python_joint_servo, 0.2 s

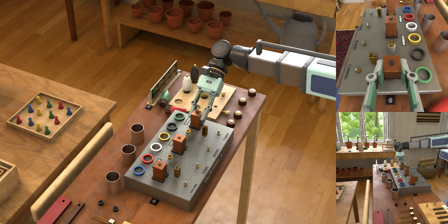R joints 6 83 67 82 58 -91 -100, 649 127 90, 0 85 -52, 100 0 0, 29. Torso joints 638. Base. Camera 132 1300 1204, 36 -67 -65, -89 -46 -1
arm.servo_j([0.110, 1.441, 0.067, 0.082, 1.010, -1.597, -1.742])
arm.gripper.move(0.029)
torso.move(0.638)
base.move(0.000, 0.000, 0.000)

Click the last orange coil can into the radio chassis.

arm.servo_j([0.104, 1.429, 0.067, 0.083, 1.000, -1.584, -1.749])
arm.gripper.move(0.000)
